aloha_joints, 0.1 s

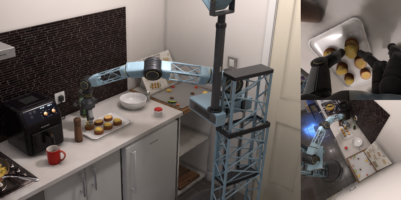R joints -67 75 -30 43 31 68 53, 565 777 73, 1 0 -100, 99 -13 1, 36, tips 0 -30 176, 30 110 167, 0 29 178, -30 110 168. Torso joints 654. Camera -1778 1578 1354, 80 -43 -42, -48 -88 0
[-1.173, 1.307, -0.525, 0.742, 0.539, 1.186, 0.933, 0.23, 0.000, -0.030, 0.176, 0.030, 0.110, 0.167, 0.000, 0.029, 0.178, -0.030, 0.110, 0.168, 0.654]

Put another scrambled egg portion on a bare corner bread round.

[-1.165, 1.320, -0.519, 0.725, 0.543, 1.183, 0.933, 0.14, 0.000, -0.026, 0.175, 0.030, 0.110, 0.167, 0.000, 0.024, 0.176, -0.030, 0.110, 0.168, 0.654]
